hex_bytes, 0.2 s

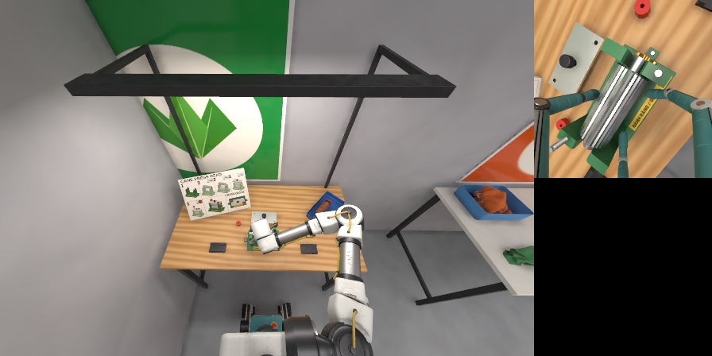R -27 1023 426, 1 96 28, -1 28 -96, 85, tips 0 -49 199, 42 25 200, -42 25 200. Base. Camera 1117, 0 76 66, 100 0 0

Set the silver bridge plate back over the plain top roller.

8008008008008008007F2800800800800800800800800800800800800
